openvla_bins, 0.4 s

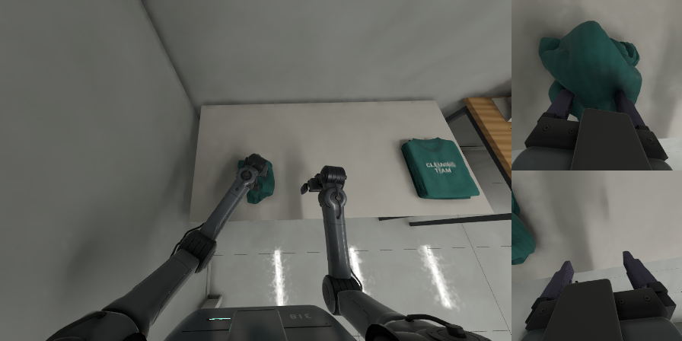R 272 95 798, 0 36 93, 100 -3 1, 94. L 10 16 886, 4 20 98, 97 22 -8, 75. Base. Camera 915, 0 -36 -93

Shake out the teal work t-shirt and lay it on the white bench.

128 128 128 128 128 128 255 129 134 145 128 128 128 203 128 128 128
